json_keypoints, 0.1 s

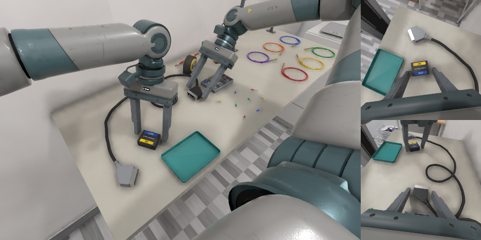R 494 -453 23, -1 64 -77, 100 1 0, 71. L 432 -208 22, -12 21 -97, 86 52 0, 77. Camera 116 -55 447, 52 -44 -73, -64 -77 0
{"right": {"points": [494.9, -529.5, 115.5, 448.4, -453.0, 23.5, 539.3, -452.1, 23.3]}, "left": {"points": [446.8, -232.9, 138.4, 473.5, -182.8, 22.1, 390.5, -233.0, 21.9]}}

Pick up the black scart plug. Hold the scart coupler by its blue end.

{"right": {"points": [494.3, -529.1, 110.1, 448.1, -452.7, 18.0, 539.0, -451.8, 17.9]}, "left": {"points": [446.2, -232.5, 132.4, 472.9, -182.5, 16.1, 389.9, -232.7, 15.9]}}
